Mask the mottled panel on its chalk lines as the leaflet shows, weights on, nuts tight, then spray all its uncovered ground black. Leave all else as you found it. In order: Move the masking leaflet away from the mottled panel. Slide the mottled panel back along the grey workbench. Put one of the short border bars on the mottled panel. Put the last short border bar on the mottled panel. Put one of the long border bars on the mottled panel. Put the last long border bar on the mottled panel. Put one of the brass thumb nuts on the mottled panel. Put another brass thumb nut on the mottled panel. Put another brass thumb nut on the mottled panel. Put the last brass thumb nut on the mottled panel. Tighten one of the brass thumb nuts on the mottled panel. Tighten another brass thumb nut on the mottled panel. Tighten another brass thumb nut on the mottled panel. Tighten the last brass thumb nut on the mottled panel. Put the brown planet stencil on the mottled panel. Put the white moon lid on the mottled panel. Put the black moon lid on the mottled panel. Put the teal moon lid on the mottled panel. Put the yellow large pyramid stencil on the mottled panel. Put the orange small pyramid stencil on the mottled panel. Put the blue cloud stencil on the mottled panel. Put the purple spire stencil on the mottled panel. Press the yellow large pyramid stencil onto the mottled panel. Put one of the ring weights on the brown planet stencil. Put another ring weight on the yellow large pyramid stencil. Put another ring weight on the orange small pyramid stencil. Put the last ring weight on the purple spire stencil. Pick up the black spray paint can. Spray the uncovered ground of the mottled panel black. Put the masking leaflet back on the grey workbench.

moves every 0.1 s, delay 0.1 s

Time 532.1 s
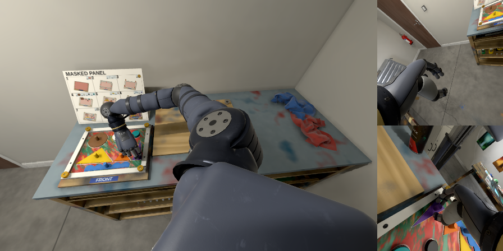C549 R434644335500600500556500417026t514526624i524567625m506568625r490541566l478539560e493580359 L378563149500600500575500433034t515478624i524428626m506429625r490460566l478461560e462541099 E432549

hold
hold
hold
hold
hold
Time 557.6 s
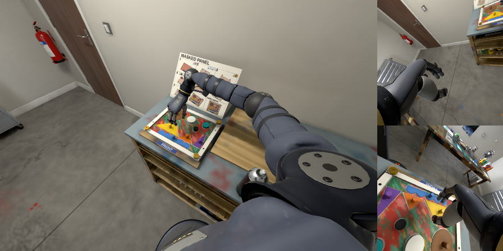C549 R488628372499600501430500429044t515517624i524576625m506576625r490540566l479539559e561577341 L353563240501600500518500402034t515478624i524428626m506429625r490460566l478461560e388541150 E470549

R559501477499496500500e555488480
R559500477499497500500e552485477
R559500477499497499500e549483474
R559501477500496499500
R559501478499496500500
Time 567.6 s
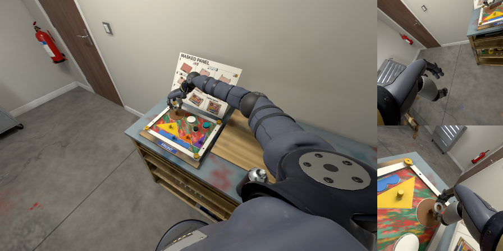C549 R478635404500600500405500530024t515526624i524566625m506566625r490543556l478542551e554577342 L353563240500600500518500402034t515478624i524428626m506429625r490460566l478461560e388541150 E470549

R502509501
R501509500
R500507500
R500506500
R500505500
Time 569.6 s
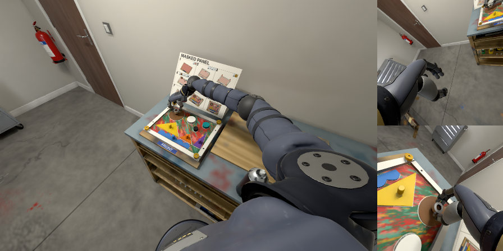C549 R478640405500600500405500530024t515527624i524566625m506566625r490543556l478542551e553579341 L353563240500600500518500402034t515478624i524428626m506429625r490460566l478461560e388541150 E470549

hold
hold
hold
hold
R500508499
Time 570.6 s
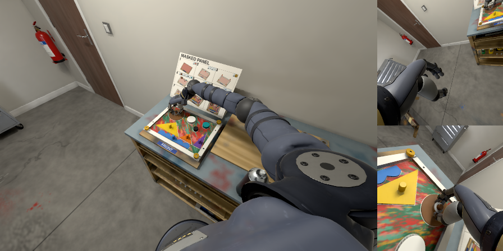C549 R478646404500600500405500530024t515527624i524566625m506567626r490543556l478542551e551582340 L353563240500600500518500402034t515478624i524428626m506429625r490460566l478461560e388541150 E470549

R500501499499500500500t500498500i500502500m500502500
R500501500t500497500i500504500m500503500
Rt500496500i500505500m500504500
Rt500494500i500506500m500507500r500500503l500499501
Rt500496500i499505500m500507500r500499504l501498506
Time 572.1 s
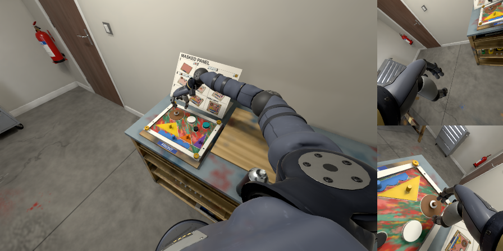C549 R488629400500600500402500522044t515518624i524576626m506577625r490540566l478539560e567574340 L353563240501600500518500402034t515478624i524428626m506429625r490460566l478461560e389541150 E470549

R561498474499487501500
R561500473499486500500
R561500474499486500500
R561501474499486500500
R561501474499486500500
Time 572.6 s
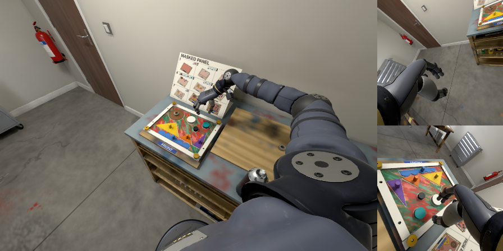C549 R521627386500600500400500497043t515518624i524576626m506576625r490540566l478539560e593569328 L353563240500600500518500402034t515478624i524428626m506429625r490460566l478461560e388541150 E470549

R562501474499486500500
R562500474499486500500
R561500474499487500500
R561500474499487500500
R561501474500486500500
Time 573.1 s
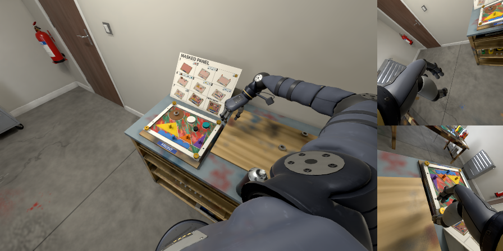C549 R555627372500600500404500472043t515518624i524576626m506576625r490540566l478539560e609558314 L353563240500600500518500402034t515478624i524428626m506429625r490460566l478461560e388541150 E470549

R561501474500486500500
R561500474499487500500
R561500474499487499500
R561501474499486499500e506488489
R560503475499486500500
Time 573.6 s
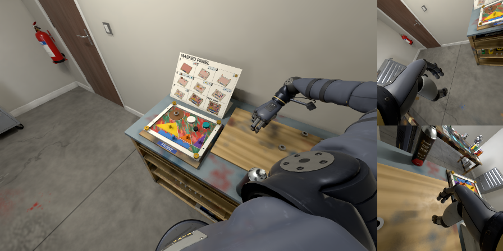C549 R588627358500600500414500449043t515518624i524576626m506576625r490540566l478539560e616545305 L353563240500600500518500402034t515478624i524428626m506429625r490460566l478461560e388541150 E470549

R557509477500488500500
R551515478500489499500
R534519485499492499500
R517520493499496499500
R505514498
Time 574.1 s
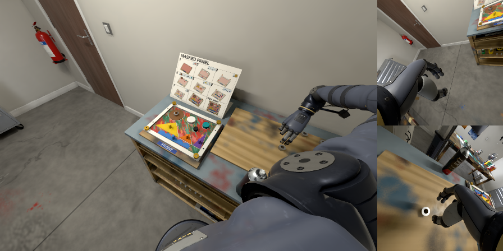C549 R616633346500600500427499432043t515518624i524576626m506576625r490540566l478539560e617544303 L353563240500600500518500402034t515478624i524428626m506429625r490460566l478461560e388541150 E470549

hold
hold
hold
hold
hold
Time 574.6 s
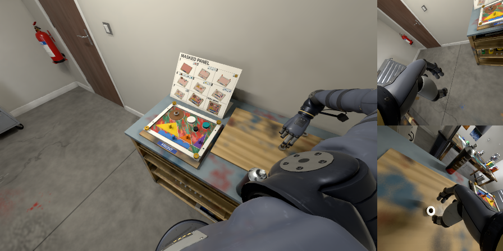C549 R617637346500600499428500431043t515518624i524576626m506576625r490540566l478539560e616546304 L353563240500600500518500402034t515478624i524428626m506429625r490460566l478461560e388541150 E470549

hold
R500509500
R500518499
R500522498501500500500
R500521499t500501500i500499500
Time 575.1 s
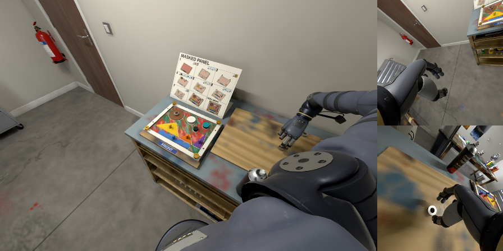C549 R617640346500600499427500431043t515518624i524576626m506576625r490540566l478539560e616548305 L353563240500600500518500402034t515478624i524428626m506429625r490460566l478461560e388541150 E470549

R500517499t501505499i500497499m500498499r500500499l501500499
R500512499t500502500i500498500m500498500r500501500l501500500
R500506500t500504500i500498500m500498500
R500502500t500499500i500501500m500501500r500500501
Rt500499500i499500500m500499500
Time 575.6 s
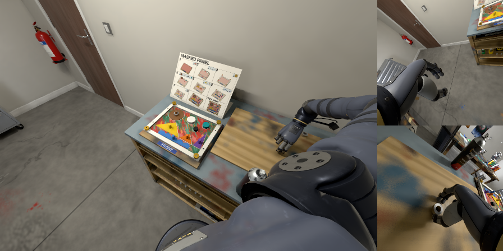C549 R617649345500600500427500431038t515521624i524574625m506574625r490540566l479539559e614552307 L353563240500600500518500402034t515478624i524428626m506429625r490460566l478461560e388541150 E470549

Rt500503500i500496500m500496500
hold
Rt500504500i500495500m500495500
Rt500504500i500495500m500495500
Rt500504500i500495500m500495500
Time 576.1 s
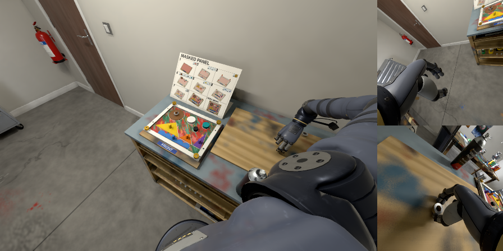C549 R617649345500600500427500431031t515524624i524570625m506570625r490540566l479539560e614552307 L353563240500600500518500402034t515478624i524428626m506429625r490460566l478461560e388541150 E470549

Rt500504500i500495500m500495500
Rt500500499i500499500m500499500
Rt500505499i500499499m500498499r500500499l500500499
Rt501510498i499497499m500497498r500500497l500500497
Rt501511498i499496499m500496498
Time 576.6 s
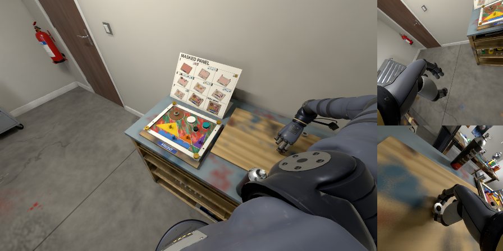C549 R617649345500600500427500431026t515525624i524566625m506567626r490540566l479539560e614552307 L353563240500600500518500402034t515478624i524428626m506429625r490460566l478461560e388541150 E470549

Ri499495499m500495498r500500497
Rt500507498i500496499r500500497l501500498
Rt500506499i500497499m500496499l501501498
Rr500500497l500500498
Rr500500497l500500498
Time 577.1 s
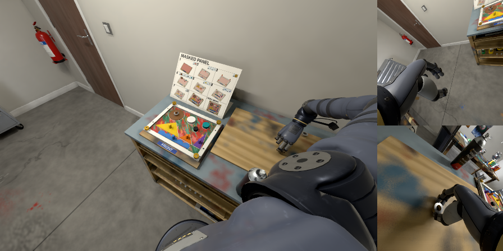C549 R617649345500600500427500431025t515526624i524565625m506567625r491540561l479540556e614552307 L353563240500600500518500402034t515478624i524428626m506429625r490460566l478461560e388541150 E470549

Rl500500498
hold
Rr499501499l500501499
hold
hold
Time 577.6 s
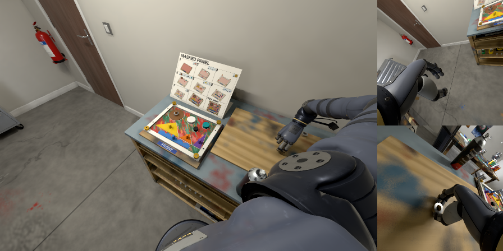C549 R617649345500600500427500431025t515526624i524565625m506567625r490540559l479540553e614552307 L353563240500600500518500402034t515478624i524428626m506429625r490460566l478461560e388541150 E470549

Rr500502499
R500493500
R500482500
R497470501
R492458501
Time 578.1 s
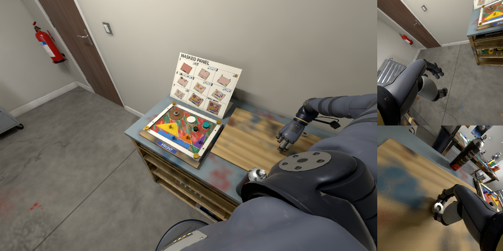C549 R617645345501600500427500431025t515526624i524565625m506567625r490542557l479541553e615550306 L353563240500600500518500402034t515478624i524428626m506429625r490460566l478461560e388541149 E470549

R479458504500501501500t500508498
R461469509500502501500t500509498i499497500m500495499r500501499l500501499
R447483512499503500500t500510497i499496499m500495498
R442493514499503500500t500509498l500501499
R440498514500503501500l500500499
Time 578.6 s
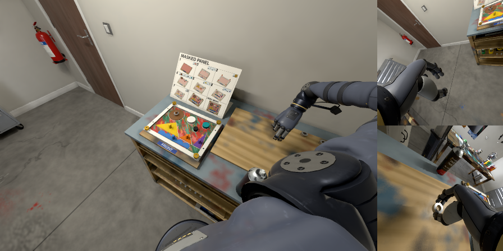C549 R601628349500600500426500433024t515527624i524566625m506567625r490543557l478542552e617541301 L353563240500600500518500402034t515478624i524428626m506429625r490460566l478461560e388541150 E470549

R440499514500504501500t500508498i500497499
R440499513500504500500t500507499m500496499
R440500513500503500500t500506499
R440500513501503501500i499498500l501500501
R440500513501504501500
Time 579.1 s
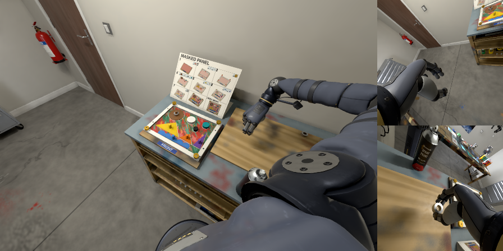C549 R568627356501600500422500438025t515526624i524565625m506566625r490543556l478542551e614551308 L353563240500600500518500402034t515478624i524428626m506429625r490460566l478461560e388541150 E470549

R440499514500504501500t500508498
R441499514500503501500t500507499
R441500513500503500500t500508498i500497499
R440500513500503500500t500509498i500496499m500495498e469521526
R440500513501503500500t500510498l500500499e465519526
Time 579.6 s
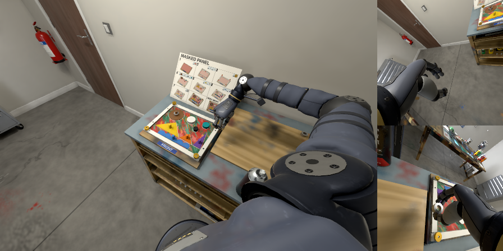C549 R535627363500600499418500443025t515526624i524566625m507567625r490543557l479542552e602566321 L353563240500600500518500402034t515478624i524428626m506429625r490460566l478461560e388541150 E470549

R440499514501503500500e462519524
R441500513500504501500e459517523
R441499513501504501500m499494498
R440500513501503500500
R440501513501503500500
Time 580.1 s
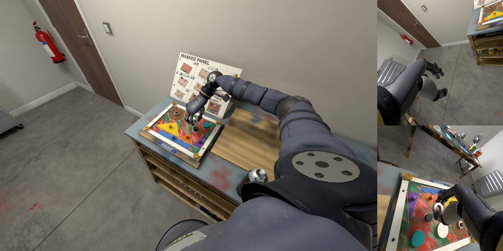C549 R502627370500600500414500448024t515527624i524565625m506567625r490543556l478542551e580575334 L353563240500600500518500402034t515478624i524428626m506429625r490460566l478461560e388541150 E470549

R443505513501503501500
R447511512501503501500
R460516509500503500500
R477518505
R491515503
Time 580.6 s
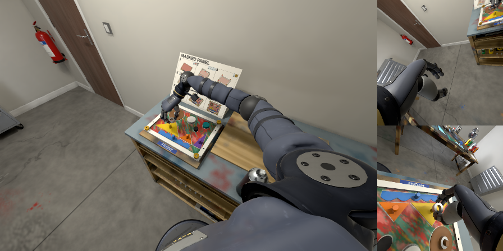C549 R473631376500600499412500453024t515527624i524565625m506567625r490543556l478542551e553580341 L353563240500600500518500402034t515478624i524428626m506429625r490460566l478461560e389541150 E470549

Rt500507498m500495498r499500499
R501501500t500506498i499497499
Rm500496499l500500501
Ri499498500r500500501
hold
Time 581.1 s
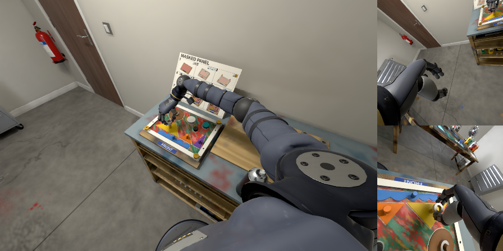C549 R470635377500600500412500453024t515526624i524565625m506566625r489543556l478542551e549582341 L353563240500600500518500402034t515478624i524428626m506429625r490460566l478461560e388541150 E470549

hold
hold
R501504500501500500500
R501508500
R501508500e499500501
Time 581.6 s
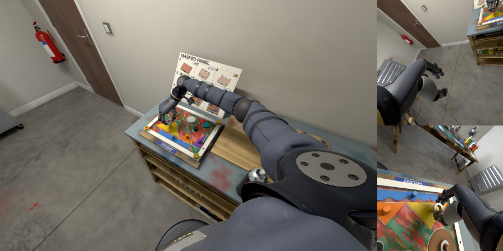C549 R471636377500600500412500453024t515527624i523565626m506567625r490543557l478542552e549582340 L353563240500600500518500402034t515478624i524428626m506429625r490460566l478461560e388541150 E470549

R500507500
R500506500
R500506500
R500503500t499508499i500496499m500495498
Rm500494498r500500499
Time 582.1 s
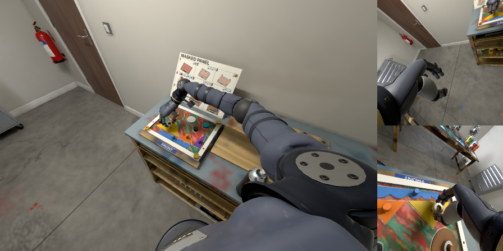C549 R471640377500600501412500453024t515527624i523565626m506567625r490543557l478542552e549583340 L353563240500600500518500402034t515478624i524428626m506429625r490460566l478461560e388541150 E470549

Rt499509498l501500499
Rt500510498i499496499m500493498
hold
hold
hold
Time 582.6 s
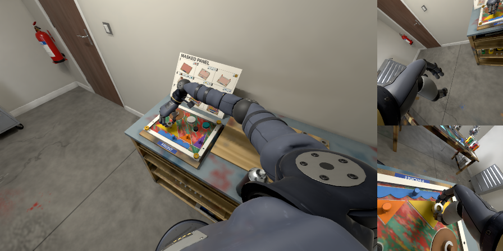C549 R471640377500600501412500453024t515527624i524565625m506566625r490543556l478542551e549583340 L353563240500600500518500402034t515478624i524428626m506429625r490460566l478461560e388541150 E470549

hold
hold
hold
hold
hold
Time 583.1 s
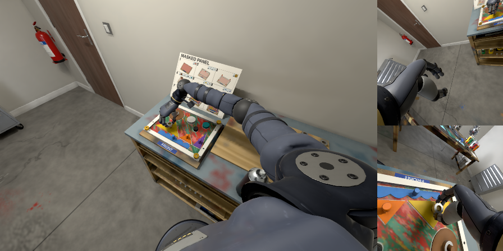C549 R471640377500600501412500453024t515527624i524565625m506566625r490543556l478542551e549583340 L353563240500600500518500402034t515478624i524428626m506429625r490460566l478461560e388541150 E470549

hold
hold
hold
hold
hold
